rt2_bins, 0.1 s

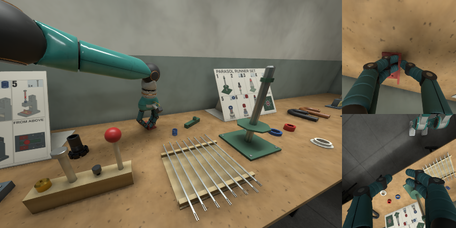R 336 -328 313, 0 0 -100, -1 100 0, 29, tips 0 -23 145, 12 22 146, -12 22 146. L 639 216 29, 13 18 -98, -79 62 1, 0, tips 0 10 145, 12 -7 146, -12 -7 146. Base. Head 11 23. Camera 194 18 283, 90 17 -39, 19 -98 0

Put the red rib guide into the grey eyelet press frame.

0 128 128 128 128 128 128 197 128 128 128 128 128 128 128 128 128 128 128 140 128 128 124 255 128 128 128 128 128 128 128 128 128 128 128 128 128 128
